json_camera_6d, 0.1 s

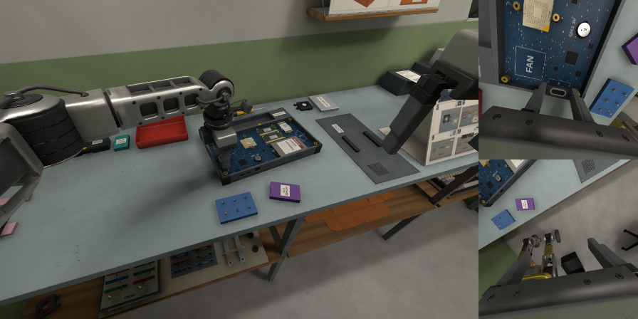R 257 -23 256, 0 69 73, 100 -2 2, 110. L -49 -5 566, 0 69 73, 41 66 -63, 45. Base. Camera 1310, 0 -69 -72
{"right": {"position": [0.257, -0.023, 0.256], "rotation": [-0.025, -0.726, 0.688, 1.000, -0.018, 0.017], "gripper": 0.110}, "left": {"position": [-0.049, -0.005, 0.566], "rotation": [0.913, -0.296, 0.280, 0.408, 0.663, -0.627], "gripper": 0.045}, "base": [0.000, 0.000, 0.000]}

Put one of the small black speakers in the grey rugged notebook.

{"right": {"position": [0.257, -0.023, 0.256], "rotation": [-0.025, -0.726, 0.688, 1.000, -0.018, 0.017], "gripper": 0.110}, "left": {"position": [-0.049, 0.002, 0.574], "rotation": [0.913, -0.296, 0.280, 0.408, 0.664, -0.627], "gripper": 0.035}, "base": [0.000, 0.000, 0.000]}
